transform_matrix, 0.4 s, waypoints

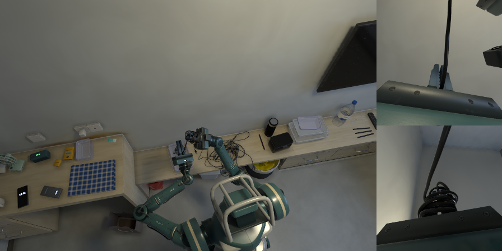R 470 46 893, 12 68 72, -88 40 -23, 9. L 537 93 733, 93 -17 33, 2 -88 -48, 4. Base. Camera -92 217 1998, 48 -15 -86, -40 -91 -7
right matrix: 0.451 -0.884 0.120 0.470 0.612 0.405 0.679 0.046 -0.649 -0.233 0.724 0.893; gripper: 0.009
left matrix: -0.371 0.016 0.929 0.537 -0.452 -0.876 -0.166 0.093 0.811 -0.481 0.332 0.733; gripper: 0.004
base: 0.000 0.000 0.000

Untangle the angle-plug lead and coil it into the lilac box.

right matrix: 0.457 -0.882 0.119 0.470 0.611 0.408 0.678 0.045 -0.646 -0.237 0.725 0.895; gripper: 0.000
left matrix: -0.374 0.016 0.927 0.536 -0.454 -0.875 -0.168 0.093 0.809 -0.484 0.334 0.732; gripper: 0.000
